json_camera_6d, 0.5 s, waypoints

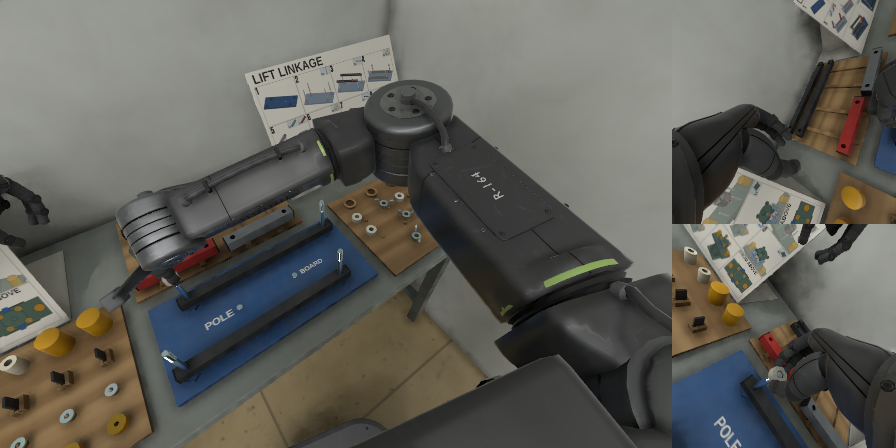R -275 85 482, -1 64 76, -82 -44 37, 16, tips 13 24 104, 20 52 105, 5 53 105, -9 36 47, -18 35 43. L -430 7 408, 0 64 77, 2 77 -64, 27, tips 12 -19 105, 20 -59 105, 6 -59 106, -8 -34 55, -17 -32 50. Base. Head -20 50. Camera 541, 0 -64 -77
{"right": {"position": [-0.275, 0.085, 0.482], "rotation": [-0.576, 0.622, -0.531, -0.818, -0.445, 0.366], "gripper": 0.016, "thumb": [0.013, 0.024, 0.104], "index": [0.020, 0.052, 0.105], "middle": [0.005, 0.053, 0.105], "ring": [-0.009, 0.036, 0.047], "little": [-0.018, 0.035, 0.043]}, "left": {"position": [-0.430, 0.007, 0.408], "rotation": [1.000, -0.019, 0.015, 0.024, 0.767, -0.642], "gripper": 0.027, "thumb": [0.012, -0.019, 0.105], "index": [0.020, -0.059, 0.105], "middle": [0.006, -0.059, 0.106], "ring": [-0.008, -0.034, 0.055], "little": [-0.017, -0.032, 0.050]}, "base": [0.000, 0.000, 0.000], "head": [-0.352, 0.869]}

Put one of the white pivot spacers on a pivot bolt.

{"right": {"position": [-0.275, 0.127, 0.530], "rotation": [-0.576, 0.622, -0.531, -0.818, -0.445, 0.366], "gripper": 0.002, "thumb": [0.012, 0.033, 0.102], "index": [0.019, 0.049, 0.104], "middle": [0.005, 0.045, 0.102], "ring": [-0.009, 0.036, 0.047], "little": [-0.018, 0.035, 0.043]}, "left": {"position": [-0.430, 0.007, 0.408], "rotation": [1.000, -0.019, 0.015, 0.024, 0.766, -0.642], "gripper": 0.027, "thumb": [0.012, -0.019, 0.105], "index": [0.020, -0.059, 0.105], "middle": [0.006, -0.058, 0.106], "ring": [-0.008, -0.034, 0.055], "little": [-0.017, -0.032, 0.050]}, "base": [0.000, 0.000, 0.000], "head": [-0.351, 0.869]}
